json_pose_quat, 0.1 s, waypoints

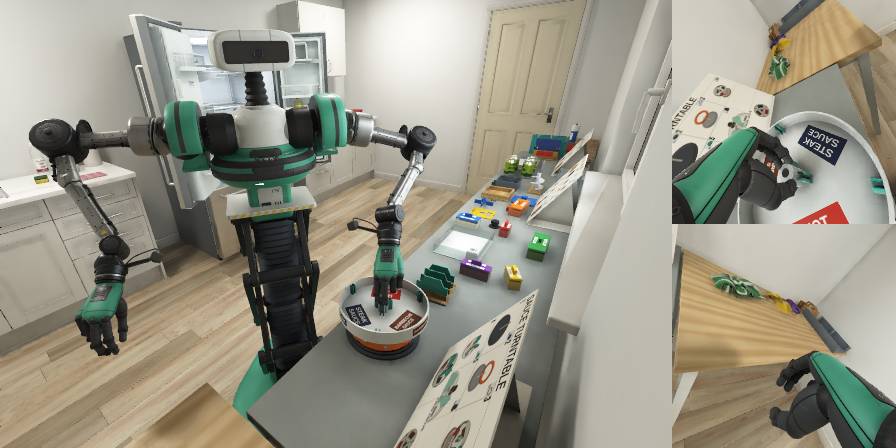R 350 -404 136, 18 -2 -98, 97 -17 18, 29, tips 15 25 124, 23 69 125, 7 69 126, -10 40 66, -22 39 60. L 379 242 125, 3 4 -100, -88 47 -1, 19, tips 15 -30 124, 24 -63 125, 6 -64 125, -10 -43 56, -22 -42 51. Base. Camera 1007 -52 674, -87 24 -43, 28 96 -4
{"right": {"position": [0.350, -0.404, 0.136], "rotation": [0.067, 0.764, 0.639, 0.060], "gripper": 0.029, "thumb": [0.015, 0.025, 0.124], "index": [0.023, 0.069, 0.125], "middle": [0.007, 0.069, 0.126], "ring": [-0.010, 0.040, 0.066], "little": [-0.022, 0.039, 0.060]}, "left": {"position": [0.379, 0.242, 0.125], "rotation": [0.020, -0.514, 0.857, 0.009], "gripper": 0.019, "thumb": [0.015, -0.030, 0.124], "index": [0.024, -0.063, 0.125], "middle": [0.006, -0.064, 0.125], "ring": [-0.010, -0.043, 0.056], "little": [-0.022, -0.042, 0.051]}, "base": [0.000, 0.000, 0.000]}

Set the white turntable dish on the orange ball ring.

{"right": {"position": [0.350, -0.404, 0.137], "middle": [0.007, 0.069, 0.125], "little": [-0.021, 0.040, 0.058]}, "left": {"position": [0.379, 0.243, 0.095], "rotation": [0.021, -0.514, 0.857, 0.008], "gripper": 0.003, "thumb": [0.017, -0.054, 0.115], "index": [0.022, -0.053, 0.121], "middle": [0.005, -0.051, 0.119], "ring": [-0.011, -0.043, 0.056], "little": [-0.021, -0.042, 0.051]}}
